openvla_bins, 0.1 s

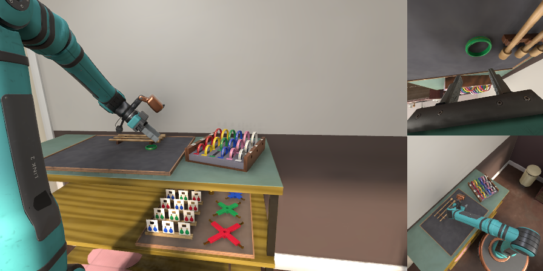R -199 5 938, 73 64 25, -10 -26 96, 60. Camera 314, -3 -96 -27

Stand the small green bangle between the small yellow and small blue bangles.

124 129 131 129 126 125 140
